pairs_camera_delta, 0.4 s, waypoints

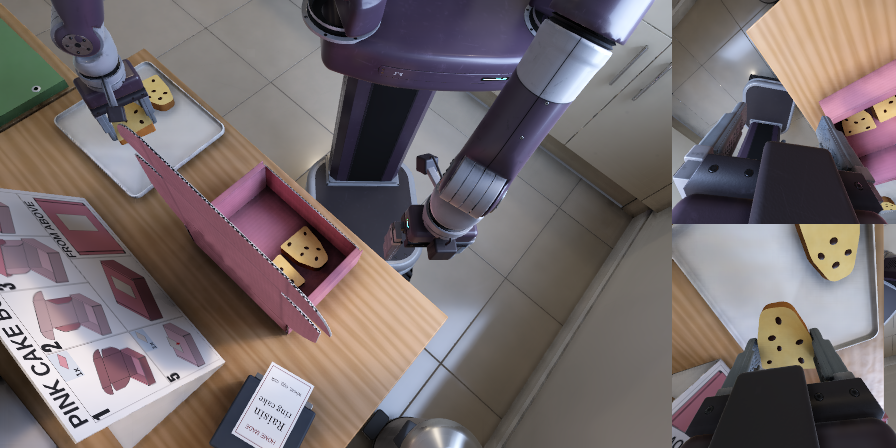R -391 -192 810, -10 40 91, 81 -49 31, 66. L 138 42 706, -11 40 91, -99 0 -12, 94. Base. Camera 782, 11 -40 -91

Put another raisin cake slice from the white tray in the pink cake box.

R: position x=+54 y=+36 z=-25 rotation rx=+2.2 ry=-8.9 rz=-20.4 grip=-6 | L: position x=+0 y=+0 z=+0 rotation rx=-0.1 ry=-0.1 rz=+0.0 | base forward=+0 left=+0 turn_left=+0.0
